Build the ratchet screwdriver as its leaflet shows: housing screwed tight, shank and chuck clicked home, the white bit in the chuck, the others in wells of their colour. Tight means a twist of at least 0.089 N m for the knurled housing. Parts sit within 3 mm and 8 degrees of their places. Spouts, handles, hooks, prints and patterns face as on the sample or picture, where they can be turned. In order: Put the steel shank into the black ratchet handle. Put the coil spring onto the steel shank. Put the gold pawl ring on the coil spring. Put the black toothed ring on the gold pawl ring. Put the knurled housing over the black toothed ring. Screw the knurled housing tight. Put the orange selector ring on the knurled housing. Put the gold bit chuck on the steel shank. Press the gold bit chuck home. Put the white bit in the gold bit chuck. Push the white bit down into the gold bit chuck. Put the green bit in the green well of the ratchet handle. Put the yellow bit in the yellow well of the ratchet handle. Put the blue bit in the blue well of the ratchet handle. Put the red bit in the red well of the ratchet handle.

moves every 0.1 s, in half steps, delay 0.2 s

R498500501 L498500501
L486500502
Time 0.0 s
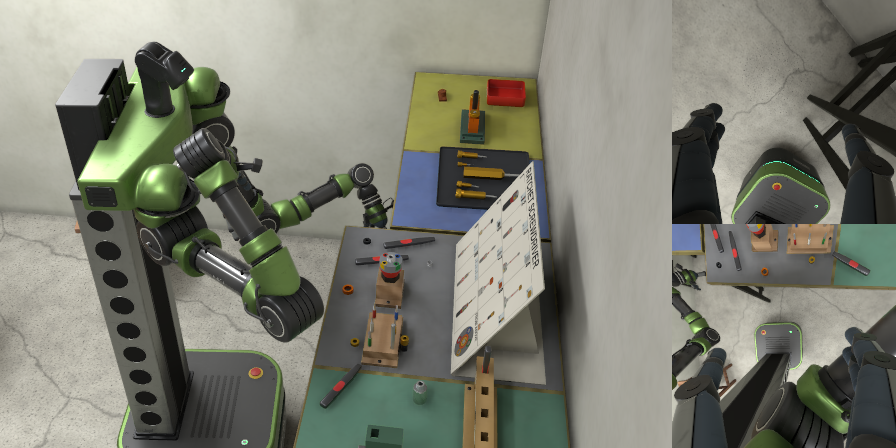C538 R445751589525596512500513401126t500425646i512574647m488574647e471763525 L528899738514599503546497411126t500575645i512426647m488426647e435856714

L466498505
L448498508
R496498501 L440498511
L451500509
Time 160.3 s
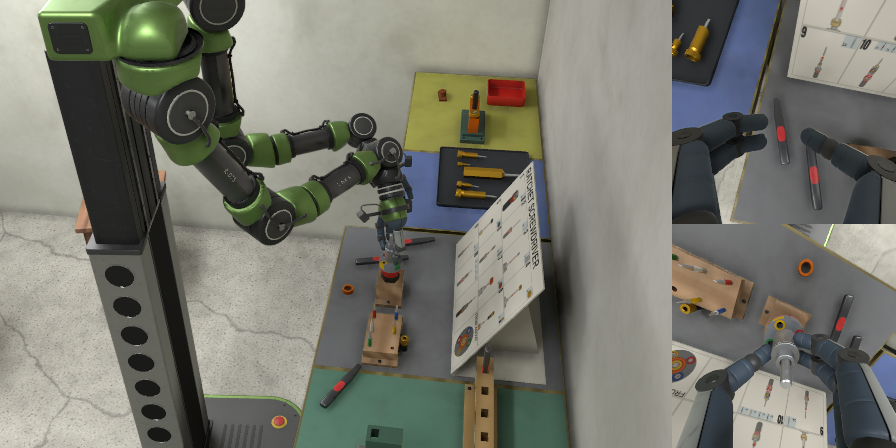C538 R527800613500600500465500594021t500480645i512518646m488518647e457741571 L541805661557582498496500400032t500525630i512476631m488476631e429752651

R497498499500448500500t500497500i500503500m500503500
R499500498500400500500t500496500i500504500m500504500
R497500499502362499500
R499498498502346499500i500503500m500504500
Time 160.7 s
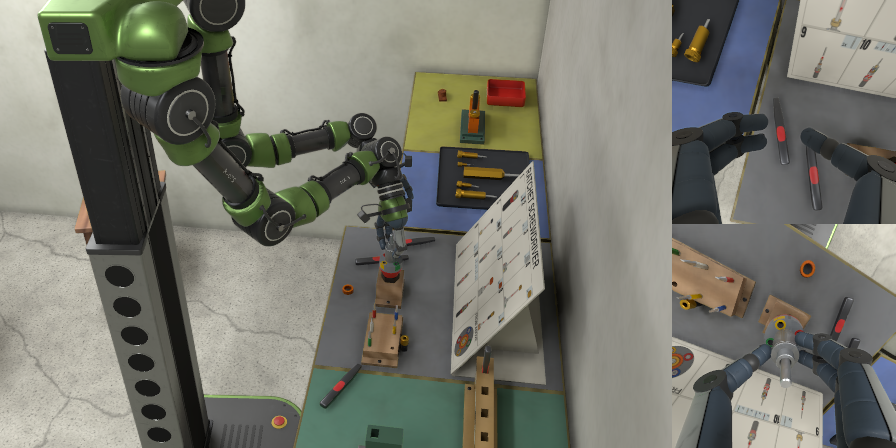C538 R527800613499600500457500590026t500478645i512521647m488521647e456742570 L541805661557582498496500400032t500525630i512476631m488476631e429752651

R499498498501340497500m500502500
R500496500501346496500
R502496499501386496500i500501500
R502496499501434496500t500499501
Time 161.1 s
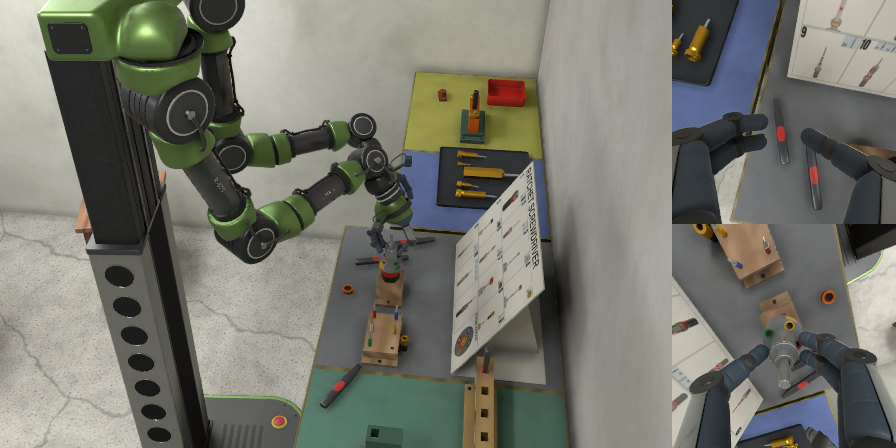C538 R527800613498600500407498536033t500475645i512524647m488525647e448747561 L541805661557582498496500400032t500525630i512476631m488476631e429752651

R502498499501472497500
Rt500499500
hold
hold
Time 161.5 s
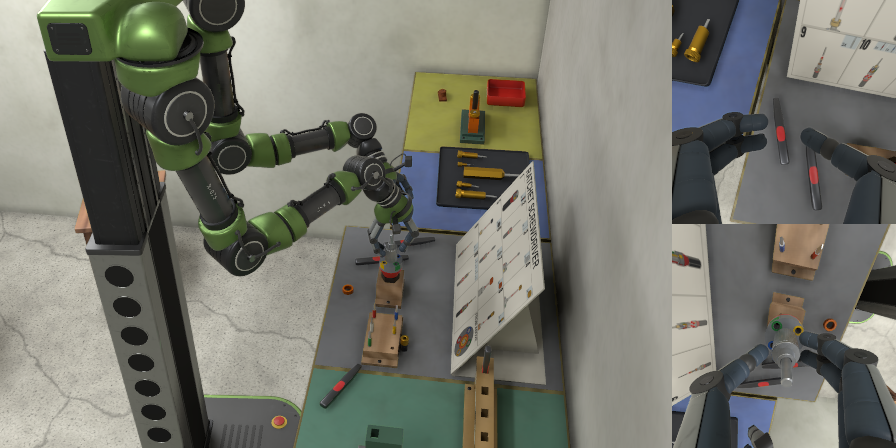C538 R528800613500600500401500487034t500474646i512525647m488525647e444749556 L541805661557582498496500400032t500525630i512476631m488476631e429752651

R497498497500502500500t500504500i500496500m500495500
R497498497500504500500i500495500m500494500
Rt500505500i500495500m500494500
R497498499500510500500t500505500i500495500m500494500
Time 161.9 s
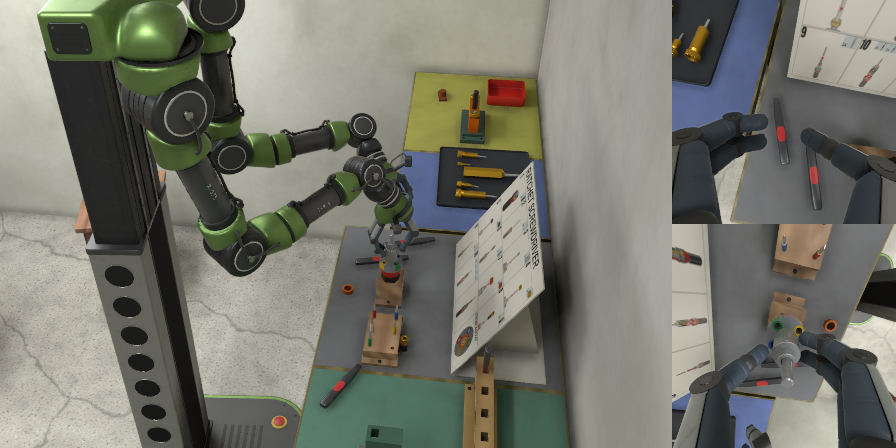C538 R528800613500600500401500486031t500475645i512524647m488523647e443749556 L541805661557582498496500400032t500525630i512476631m488476631e429752651

R497500499500540500500t500505500i500495500m500499499
R497500497500568500500t500499500i500495500
R497498499499564498500t500504499i500497499m500494498
R499498498499542498500t500509496i500495497m500490497
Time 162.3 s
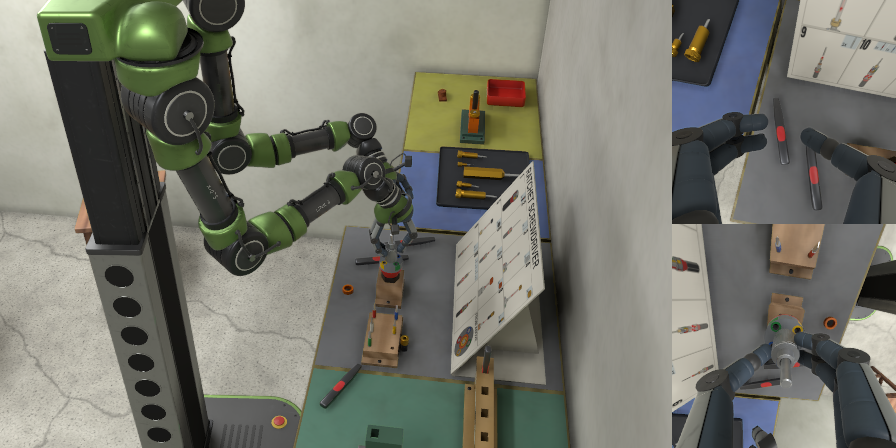C538 R527800613499600500400499497023t500479646i512519647m488520647e444749556 L541805661557582498496500400032t500525630i512476631m488476631e429752651

Rt500514495i500493497m500488497
Ri500492497
hold
Rm500488496
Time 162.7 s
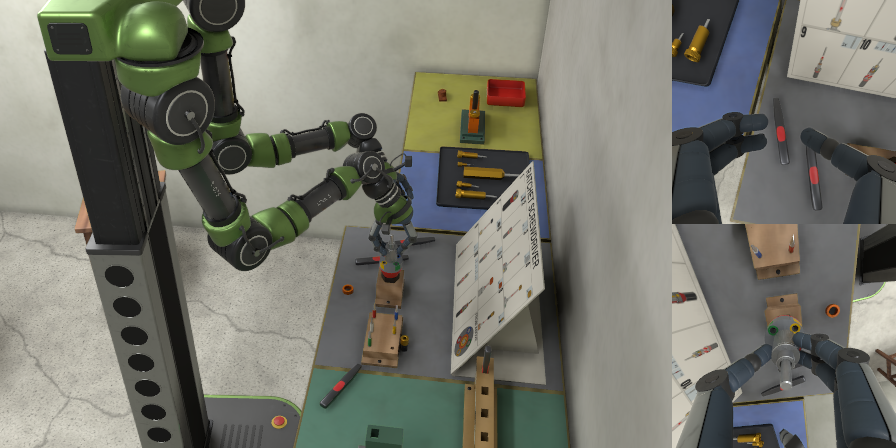C538 R527800613500600500402500520021t500481645i512518646m488519647e445748559 L541805661557582498496500400032t500525630i512476631m488476631e429752651

R498498501500506500500
R497498499500538500500
R497498499500570500500
R497496499499570498500
hold
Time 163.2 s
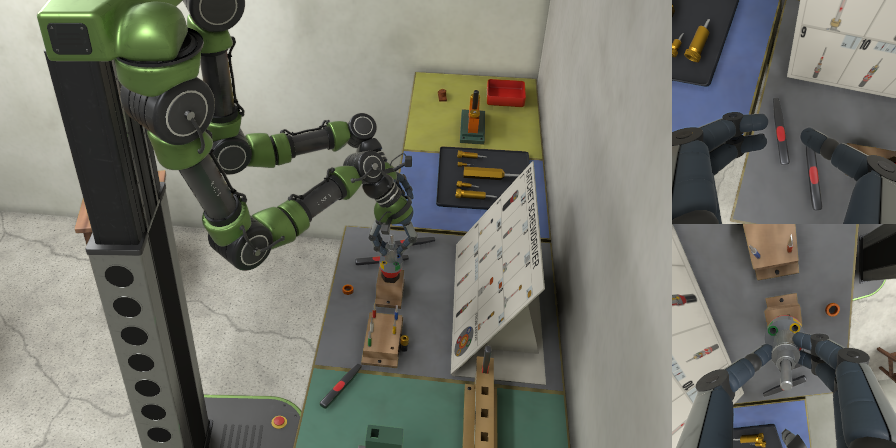C538 R527800613499600500403500524020t500481645i512518646m488519647e446747560 L541805661557582498496500400032t500525630i512476631m488476631e429752651

R499496498499522498500
hold
hold
hold
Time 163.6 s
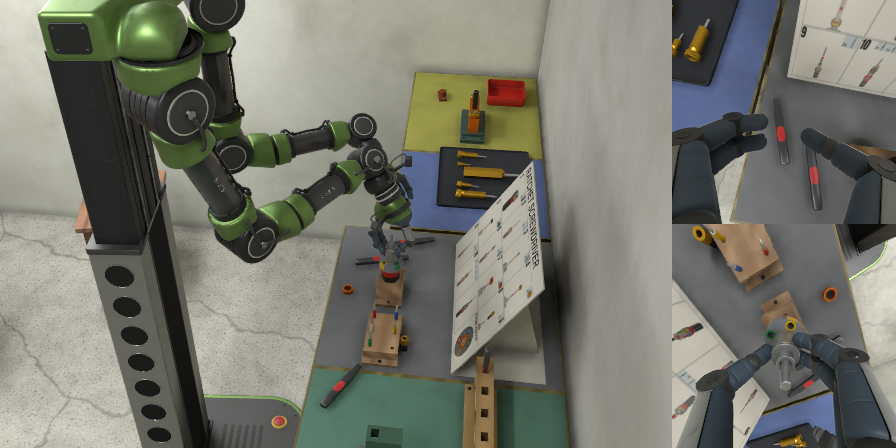C538 R527800613500600500414500551020t500481645i512518646m488519647e449746563 L541805661557582498496500400032t500525630i512476631m488476631e429752651

Rt500509497i500494498m500491497
Rt500503499i500498499m500497499
Rt500499500i500501500m500501500
Rt500498500i500502500m500502500
R498498501t500497500i500503500m500503500
Rt500496500i500504500m500504500
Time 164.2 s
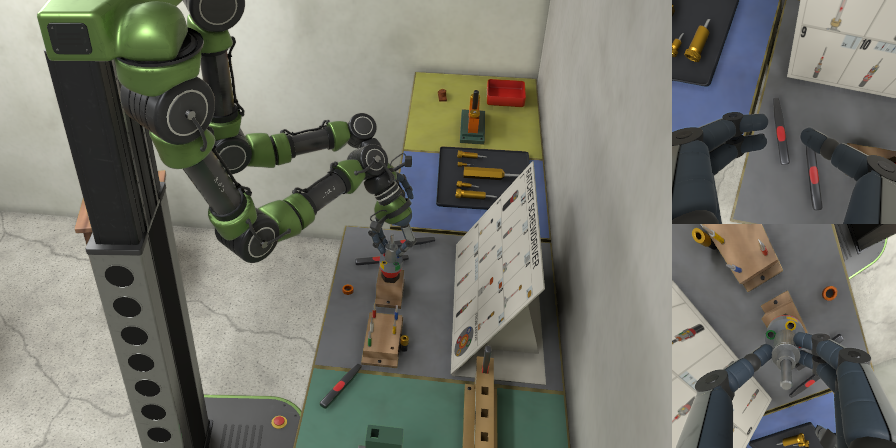C538 R527800613500600500415500552023t500479645i512519646m488520647e449746563 L541805661557582498496500400032t500525630i512476631m488476631e429752651

Rt500495500i500506500m500505500
Rt500496500
Rt500497500
hold
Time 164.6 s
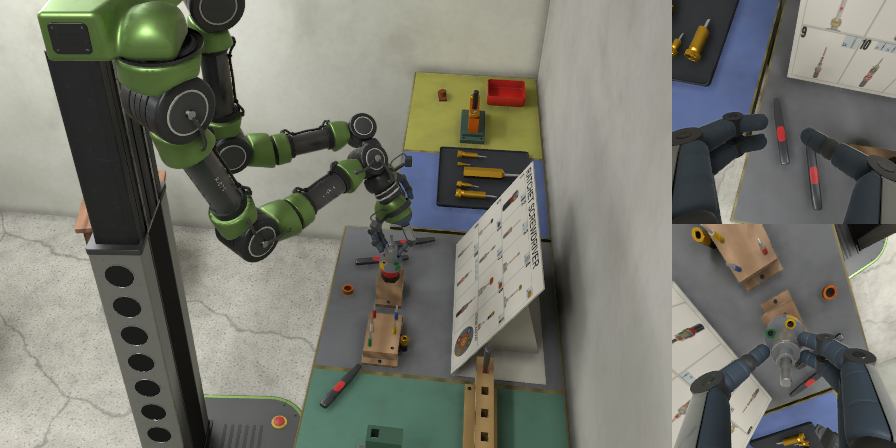C538 R528800613500600500415500553033t500475645i512524646m488525647e449746563 L541805661557582498496500400032t500525630i512476631m488476631e429752651

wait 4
R497500497
hold
hold
R497500499500502500500t500504500i500495500m500494499
R497500499500504500500
Ri500495500m500494500
R497498499500504500500t500504500i500495500m500495500
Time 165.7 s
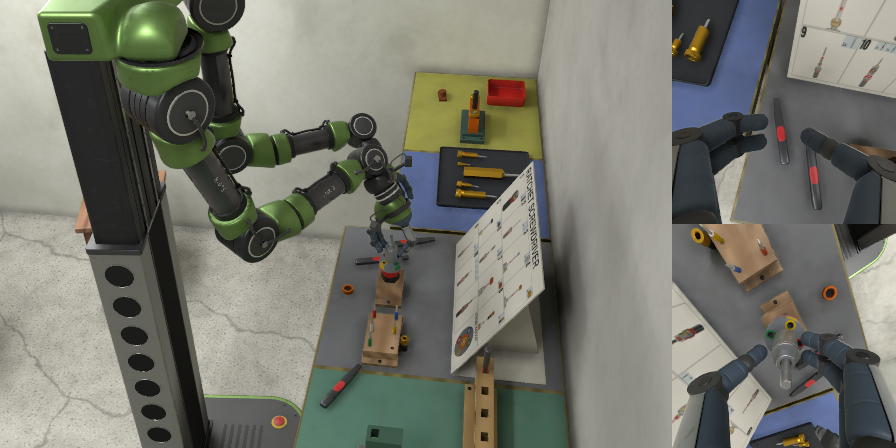C538 R527800613500600500415500553035t500473645i512526647m488525647e449746563 L541805661557582498496500400032t500525630i512476631m488476631e429752651

R497498499500506500500t500504500i500495500m500496500
R497498499500512500500t500504500i500495500m500495500
R497498497500542500500t500499500i500495500m500500499
R497498497500570500500t500503499i500497499m500497499
